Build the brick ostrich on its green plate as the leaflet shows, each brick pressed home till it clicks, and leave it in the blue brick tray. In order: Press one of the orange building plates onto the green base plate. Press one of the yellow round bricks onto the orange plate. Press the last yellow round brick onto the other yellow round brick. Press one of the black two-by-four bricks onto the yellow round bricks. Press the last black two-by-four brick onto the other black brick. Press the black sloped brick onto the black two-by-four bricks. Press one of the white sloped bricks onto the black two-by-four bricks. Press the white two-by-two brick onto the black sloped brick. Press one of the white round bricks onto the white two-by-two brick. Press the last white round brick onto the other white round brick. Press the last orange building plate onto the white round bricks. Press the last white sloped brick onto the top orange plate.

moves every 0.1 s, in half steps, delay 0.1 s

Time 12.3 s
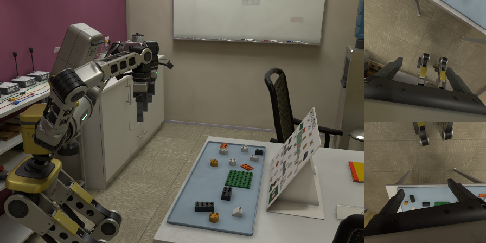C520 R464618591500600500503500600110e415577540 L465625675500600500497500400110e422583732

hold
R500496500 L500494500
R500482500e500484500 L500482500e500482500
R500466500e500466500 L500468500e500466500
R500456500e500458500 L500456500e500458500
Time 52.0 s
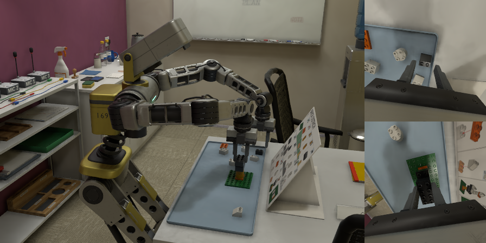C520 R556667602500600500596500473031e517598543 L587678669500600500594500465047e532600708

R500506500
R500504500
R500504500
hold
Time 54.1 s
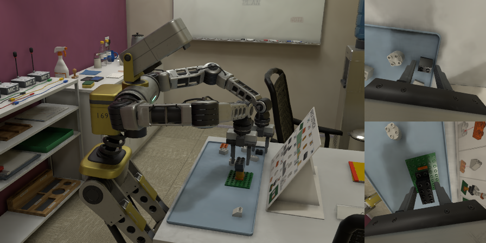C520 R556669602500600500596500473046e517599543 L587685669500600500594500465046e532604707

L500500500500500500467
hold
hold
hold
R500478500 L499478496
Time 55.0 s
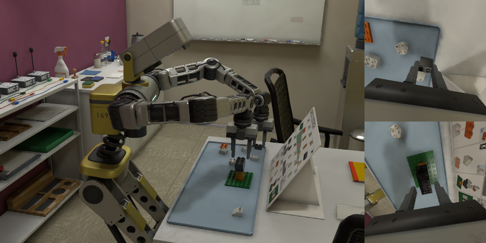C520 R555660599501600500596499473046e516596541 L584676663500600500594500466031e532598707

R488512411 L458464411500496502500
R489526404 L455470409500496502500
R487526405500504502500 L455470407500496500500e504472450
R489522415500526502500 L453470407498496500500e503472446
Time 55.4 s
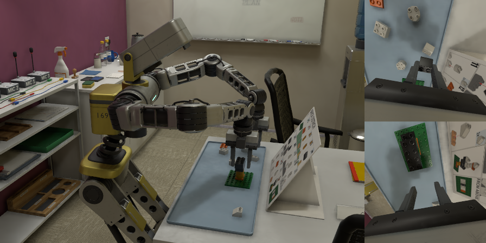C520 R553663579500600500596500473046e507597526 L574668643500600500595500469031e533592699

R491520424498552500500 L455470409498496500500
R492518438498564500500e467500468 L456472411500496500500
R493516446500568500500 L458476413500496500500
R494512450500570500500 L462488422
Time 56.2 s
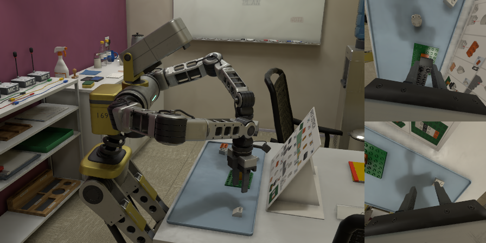C520 R549670552500600500535500406046e492600512 L558663612500600500596500472031e533587677

R495516454500566500500e476502484 L500510500
R494522458500558500500e481502487 L500504500
R496526468500546500500 L500502500
R498528482500528500500 L500500500500498500500
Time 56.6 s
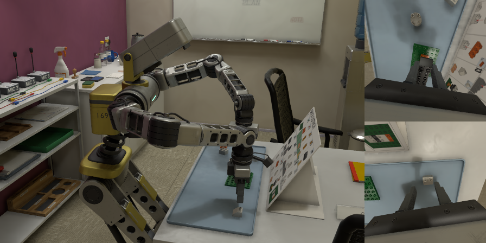C520 R548674543500600500489500401046e487601508 L559665612500600500596500472031e534588676

R499524494500512500500
R500514500500504500500 L500500500
hold
hold
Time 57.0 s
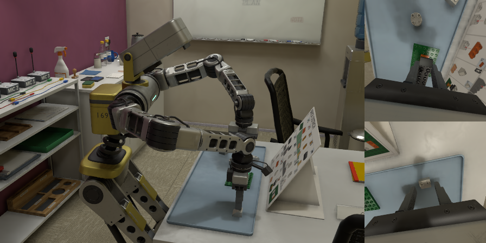C520 R548678541500600500479500402046e487603508 L559665612500600500596500473031e534588676

hold
L500502498
L499504496
L499506496
L500506498
L500504500
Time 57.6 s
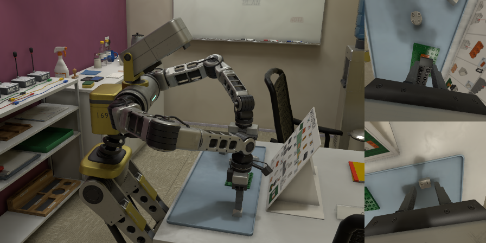C520 R548678541500600500479500402046e487603508 L558666611500600500596500473031e534589675

L500504500
hold
hold
hold
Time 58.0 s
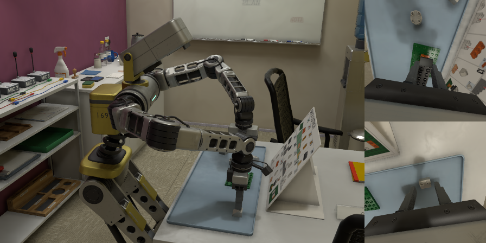C520 R548678541500600500479500402046e487603508 L558666611500600500596500473031e534589675

L500504500
L500508500
L500510498
L500512498
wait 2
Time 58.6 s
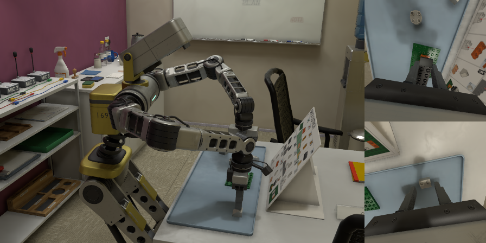C520 R548678541500600500479500402046e487603508 L558667611500600500596500473031e534590675

R500520500 L500504500
R498540500 L500502500500500500516
R498542500 L500500500
R500530500
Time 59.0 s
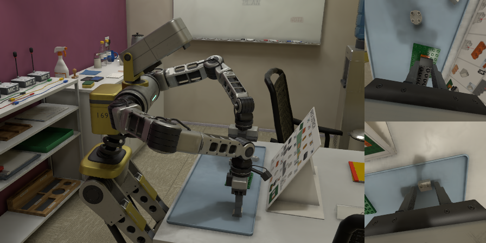C520 R547683541500600500479500402046e488605508 L558667611500600500596500473044e534590675

R500516500
hold
hold
R500500500500502500460
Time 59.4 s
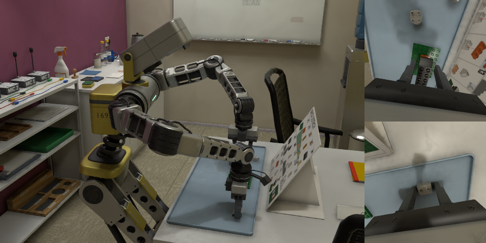C520 R547687542500600500479500402046e488607508 L558667611500600500596500473047e534590675

R500500500500502500460
R500500500500500500465
hold
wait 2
R501480506500494500500 L500480502
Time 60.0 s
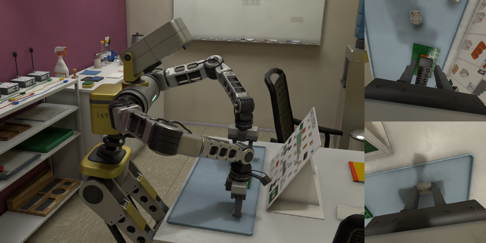C520 R547687542500600500479500402031e488607508 L558667611500600500596500473047e534590675

R503462514500484500500 L498460509500502500500
R504458528500460500500 L491464538500506500500
R504466540500438500500 L484484571500512500500e491474569
R505474544500428500500 L481506589500516500500e488482584
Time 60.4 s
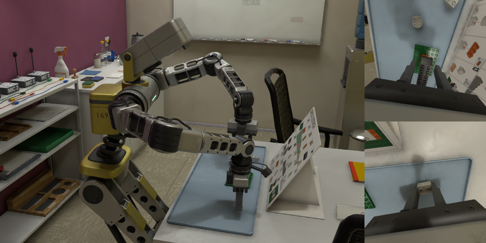C520 R548680545500600500494500400031e489604509 L558661615500600500596500471047e533586680

R504478542500426500500e522484516 L480520592500518500500e487496586
R506480540500426500500 L482528593500518502500e485504587
R506482540500428500500 L482528591500520502500
R506484540500428500500 L480528592500520500500
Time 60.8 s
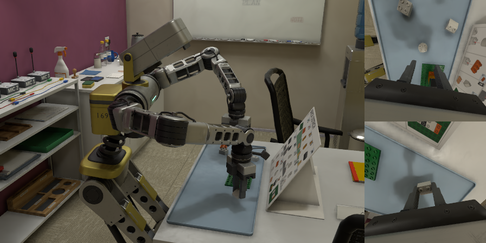C520 R549675554500600500548500412031e493601512 L554665635500600500591499459047e530584699

R504484542500426500500 L480528592500520500500
R505480546500426500500 L479528590500518502500
R507478554500430500500 L480528586502516502500
R508472570500452500500 L484528573502512500500e468532564
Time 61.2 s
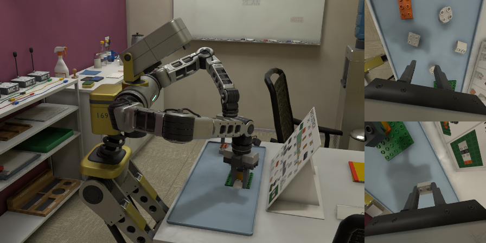C520 R550671564500600500588500452031e498600516 L549671655500600499584500446047e524588717

R511464585500478500500 L489524557500508500500e472532553
R513460593 L493524538500504500500e482524532
R511462594 L497520517e493520516
R508472582502500500500 L499512506
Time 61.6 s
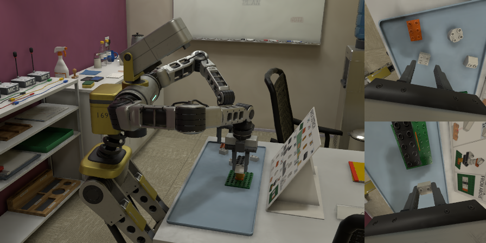C520 R553663581500600499596500473031e507597527 L547676668500600499580499440047e518594729

R507480568
R507498544 L500500500
R504512522
R501516506e504500507 L500500498500502500500
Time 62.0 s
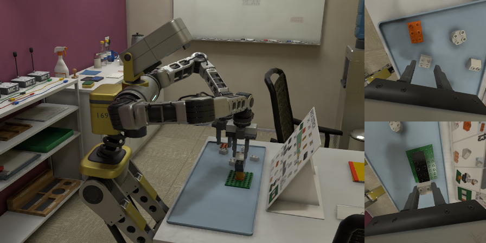C520 R554659596500600500596500473031e514595537 L547678669500600500580500440047e518595730

R500510500
hold
hold
R500504500
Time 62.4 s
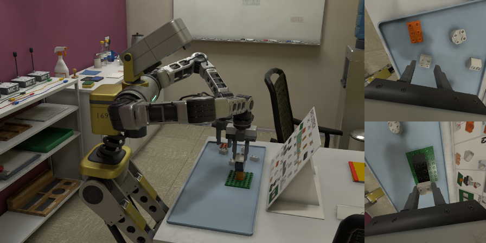C520 R555662597500600500596500473031e514595538 L547678669500600500579500439047e518595730

R500508500
R500508500
R500506500
R500504500
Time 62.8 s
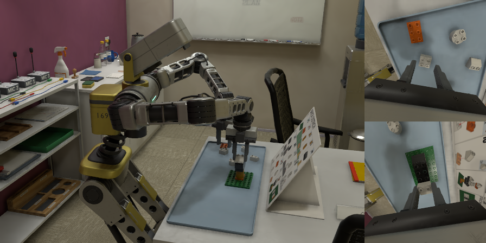C520 R555663597500600500596500473031e514596538 L547678669500600500579500439047e518595730

R500504500
hold
hold
R500508500
R500514502
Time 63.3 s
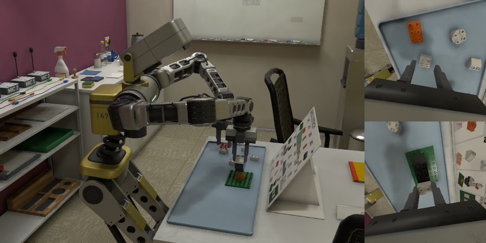C520 R555663597500600500596500473031e514596538 L547678669500600500579500439047e518595730

R500516502502500500500
R501518504
R501514504506500499500
hold
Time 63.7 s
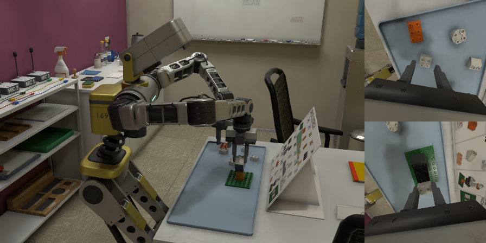C520 R555664597501600500596500473031e514596538 L546678669500600500579499439047e518595730

R501514506506500499500
hold
hold
R501506504502500500500 L502520502500498500500
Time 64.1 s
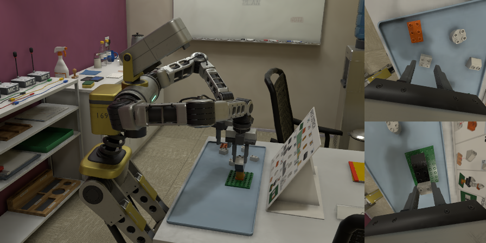C520 R554664597501600502596500473031e514597537 L546678669500600500579499439047e518595730

R500502500500500500515 L503540504
R500500500 L502540502
R500498500500500500500 L500530500
L500516500
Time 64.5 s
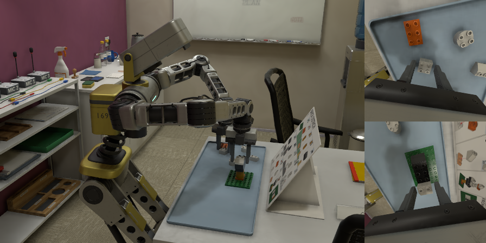C520 R554665597501600501596500473046e514597537 L547685669500600500580500440047e520598729

L500506500
hold
L500500500500500500460
L500500500500500500460
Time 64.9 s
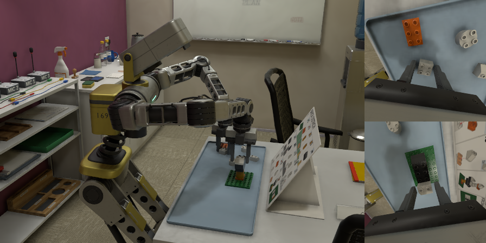C520 R554664597501600501596500473046e514597537 L547686669500600500580499440046e520599728

L500500500500500500467
hold
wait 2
R500478500
R496454499 L500496500
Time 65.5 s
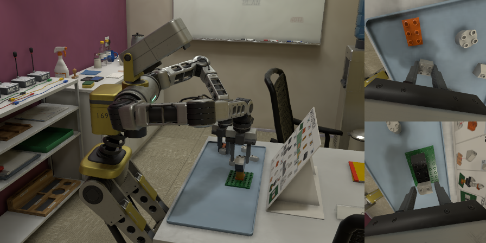C520 R554664597500600501596500473046e514597537 L547686669500600500580499440031e520599728

R475444489500496500500 L500476500500498500500
R451450477498490500500 L502452491500494500500
R430484467498488500500 L507438464500484500500
R418520459500486502500 L512436436500472502500
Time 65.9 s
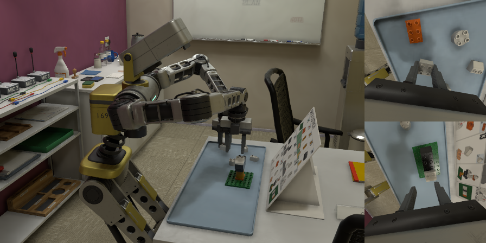C520 R547653594501600501597499478046e510591533 L547679668501600499582499443031e519597729

R414540456500486502500 L516446415500466502500
R414542460498486500500e456510446 L518458405500466500500
R415542462498486500500 L519466400500470500500
R419540461498486500500 L518466398500476498500
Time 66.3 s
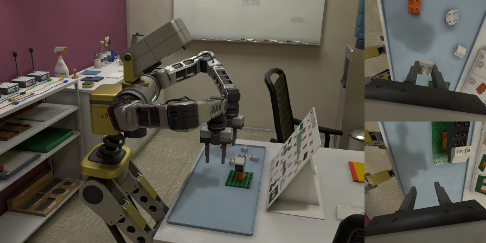C520 R528661585501600500599499488046e501594520 L551668649500600500594500465031e527591716

R430536465498488502500 L518466398500488498500
R442528473500492502500 L519466400
R458522482500494500500 L519468402
R473514489 L519472402
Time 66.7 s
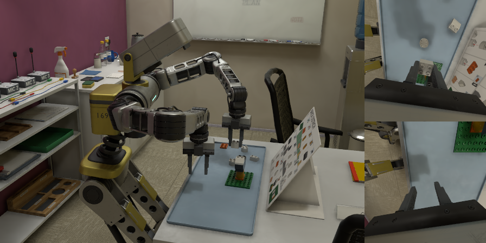C520 R513669578500600500600500496046e491598511 L554661626500600500596500473031e533589695

R487506495 L516484415e505500415
L513500432e500504431
L509514462
L504524487
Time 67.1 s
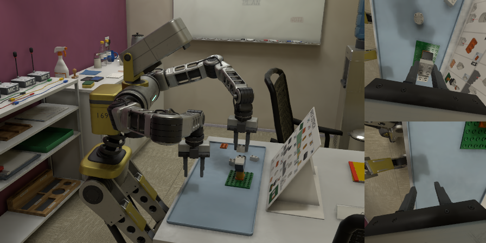C520 R510670577500600500600500497046e489599510 L557658609500600500596500473031e534589677

L502520498
L500512500
hold
hold
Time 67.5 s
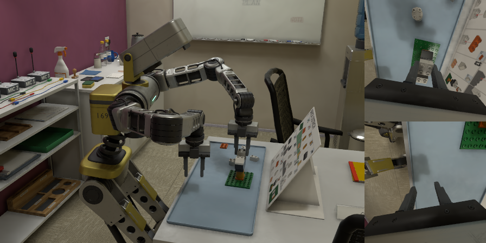C520 R511670577500600500600500497046e489599510 L558662608500600500596500472031e534591675

hold
L500502500500498500500
L500504500500496500500
L500504500
L500504500
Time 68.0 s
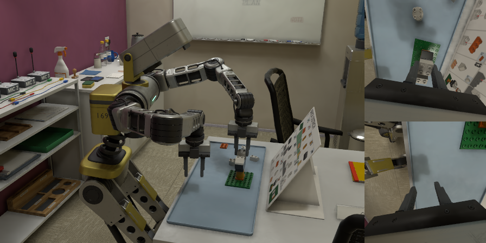C520 R511670577500600500600500497046e489599510 L558662608500600500597500474031e534592675

L500506500
L500506500
hold
hold
L500508502
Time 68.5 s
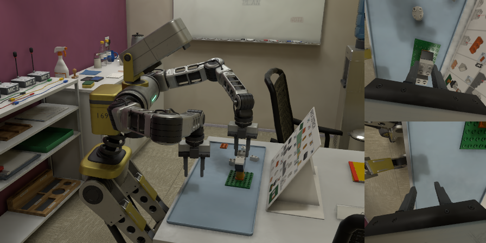C520 R511670577500600500600500497046e489599510 L558663608500600500597500474031e535592675

L500514502
L500518500
L498518498
L500516500
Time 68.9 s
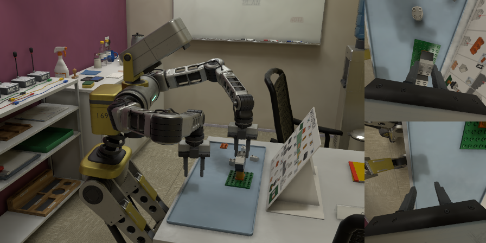C520 R510670577501600500600499497046e489599510 L558664608501600500597499474031e535593675

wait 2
L500508500
L500502500500500500515
L500500502
hold
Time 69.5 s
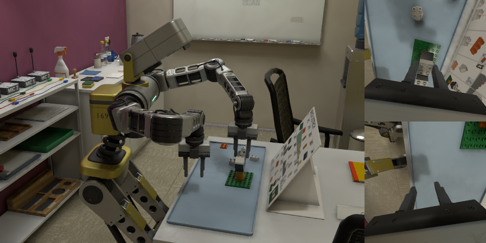C520 R511670577500600500600500497046e489599510 L558664608500600500597500474046e535593675

R500500500 L500500500
L500496500
L502480508
L504466522500498500500
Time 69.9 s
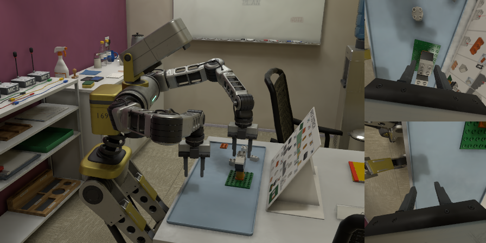C520 R511670577500600500600500497046e489599510 L558663609500600500597500474046e535592675

L511478555500494500500
L515502587500490502500
L519518602500486502500
L520526602500484500500
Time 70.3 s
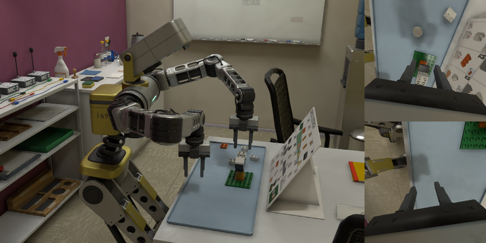C520 R511670577500600500600500497046e489599510 L561661623500600500598500480046e534590686

L520528600500484500500e485504578
L518528602500484500500
L519526602500482500500
L520528602500482500500
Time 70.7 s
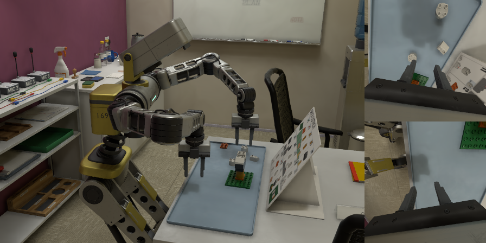C520 R511670577500600500600500497046e489599510 L565667646500600499600500492046e531591704

L520528600502484500500
L518528598502486500500
L515528585500490500500
L514526569500492500500e482510532
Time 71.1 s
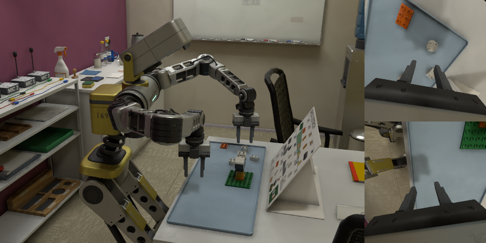C520 R511670577500600500600500497046e489599510 L569673667500600500600500504046e526595719

L509524543
L504520522502498500500
L502514508
hold
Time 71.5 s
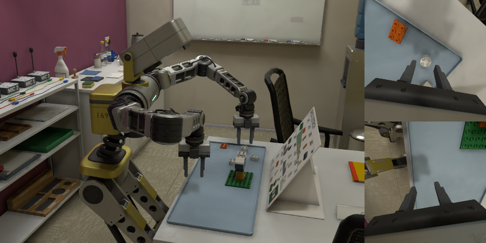C520 R511670577500600500600500497046e489599510 L571678676500600500600500507046e523598724

L500500500
hold
L500502500
L500518500
L502536502500498500500
L502540502
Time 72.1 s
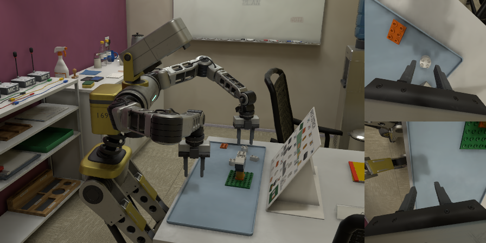C520 R511670577500600500600500497046e489599510 L571680676500600500600500507046e524599724

L500532500
L498516500
L500506500
hold
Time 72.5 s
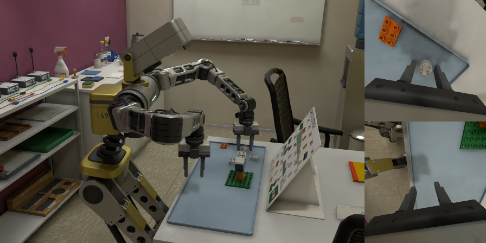C520 R511670577500600500600500497046e489599510 L571686676500600500600500508046e525602723

L500500500500500500460
L500498500500500500460
L500500500500500500460
L500500500500500500490
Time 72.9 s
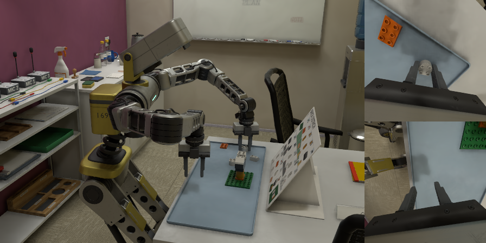C520 R511670577500600500600500497046e489599510 L571686676500600500600500508031e525602723

L500500500500500500490
L500500500500500500490
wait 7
L499480494
L497460484500502500500
L491452457500506500500
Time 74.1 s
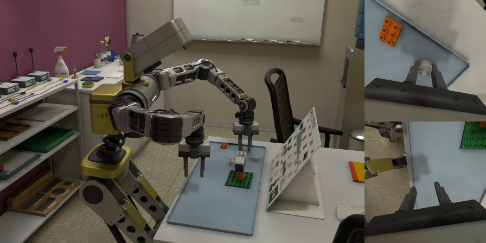C520 R511670577500600500600500497046e489599510 L571685676500600500600500508031e525601723

L488452431500510500500
L485456417500512502500e521470453
L482460412498512500500
L482462410500514500500
